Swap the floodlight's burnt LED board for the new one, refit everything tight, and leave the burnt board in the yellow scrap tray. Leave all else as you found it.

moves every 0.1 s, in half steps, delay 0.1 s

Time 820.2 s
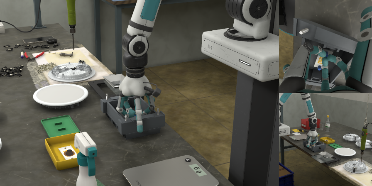C523 R499667595500600500402500519007t500490632i612464629m508511632r493508632l386462627e539513610

R499502502
hold
R500504502
R500506502
R499504502
R495502503
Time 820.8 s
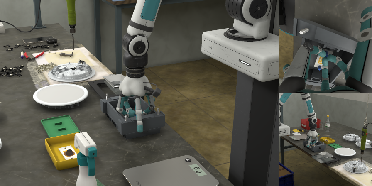C523 R499668595500600500402500519007t500490632i612464629m508511632r493508632l386462627e539513610

R493502504
R490500502
R493498504
R499500502
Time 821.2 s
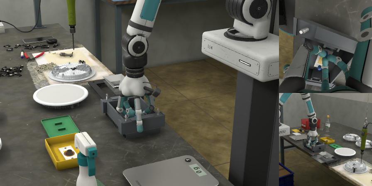C523 R499668595500600500402500518007t500489632i612464629m508510632r493508632l386462627e539513610

hold
R500502502
R500504502
hold
R499502502
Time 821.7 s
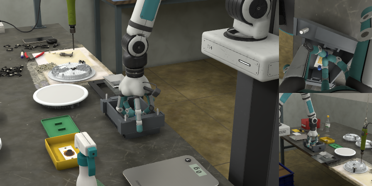C523 R499668595500600500402500519007t500489632i612464629m508510632r493508632l386462627e539513610

R498500507
R496500507
hold
R498498507
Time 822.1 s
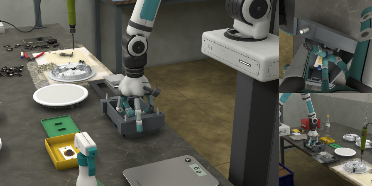C523 R498667595500600500402500518007t500489632i612464629m508510632r493508632l386462627e539513610

R501498504
R502500501
R502502501
R500504502
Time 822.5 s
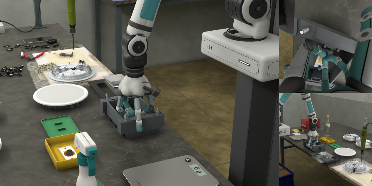C523 R498667595500600500402500519007t500489632i612464629m508510632r493508632l386462627e539513610

R500506502
R501506504
R501502506
R502502508
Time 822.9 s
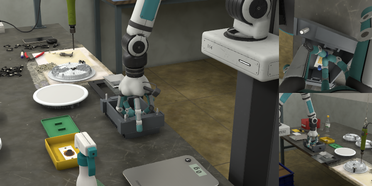C523 R498668595500600500402500518007t500489632i612464629m508510632r493508632l386462627e539513610

R504502507
R506498507
R503498505
R501502504
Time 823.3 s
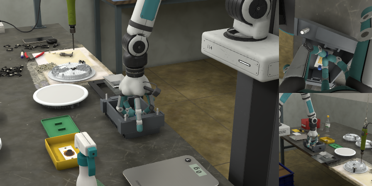C523 R499667595500600500402500518007t500489632i612464629m508510632r493508632l386462627e539512610

R500504502
R502506501
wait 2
R507504502
R509502502
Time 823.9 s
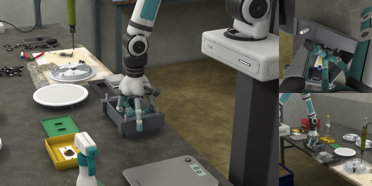C523 R499668595500600500402500519007t500489632i612464629m508510632r493508632l386462627e539513610

R508500500
R509498502
R505500503
R505502503
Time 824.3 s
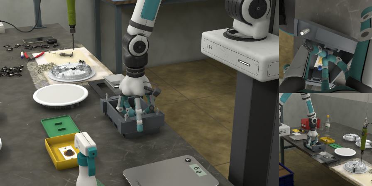C523 R499667595500600500402500519007t500490632i612464629m508511632r493509632l386462627e539512610

R503504503
R500506502
hold
hold
